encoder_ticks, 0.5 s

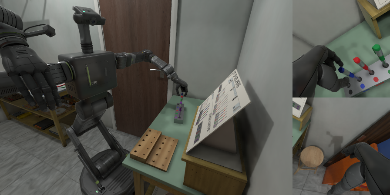R joints 108 80 -62 118 -90 98 -143, 369 -361 437, 0 0 -100, 100 0 0, 96, tips 15 -12 123, 21 106 124, 4 106 125, -13 107 122, -28 104 102. L joints 77 93 -91 115 47 -50 63, 416 484 152, 7 3 -100, -93 -37 -7, 18, tips 15 -24 124, 15 -70 126, 7 -44 72, -9 -40 64, -22 -39 57. Torso joints 298. Base. Camera 797 -464 589, -56 72 -42, 79 61 -2
3274,2956,1344,3389,1026,3164,424,96,15,-12,123,21,106,124,4,106,125,-13,107,122,-28,104,102,2925,3104,1017,3359,2580,1477,2760,18,15,-24,124,15,-70,126,7,-44,72,-9,-40,64,-22,-39,57,298,0,0,2048

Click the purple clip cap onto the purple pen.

3274,2956,1344,3389,1026,3164,424,96,15,-12,123,21,106,124,4,106,125,-13,107,122,-28,104,102,2947,3118,1055,3373,2633,1436,2715,18,15,-24,124,15,-70,125,7,-43,75,-9,-40,66,-21,-39,59,298,0,0,2048
